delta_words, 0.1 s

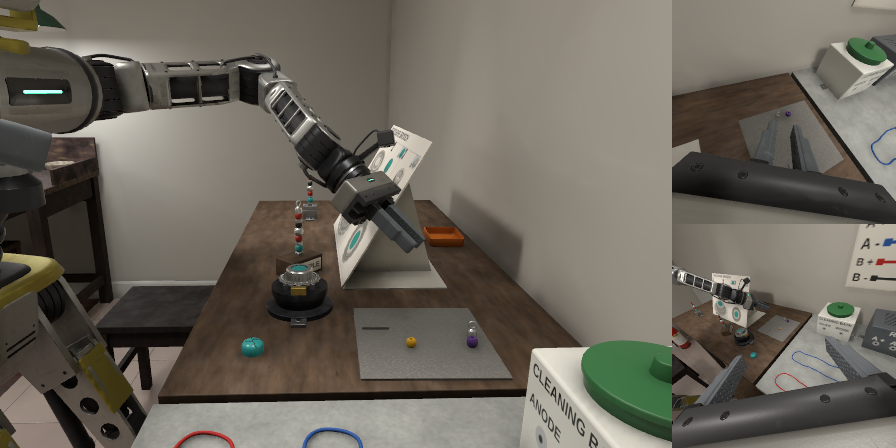R -199 33 287, 71 38 59, 67 -9 -74, 110. L 112 212 673, 66 60 -44, -55 0 -83, 20. Base. Camera 346, 0 27 96, 100 0 0

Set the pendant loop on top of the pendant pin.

R right 0 L right 39 down 38 near 31 tipnear 1 cw 6 tipright 1 B500500500
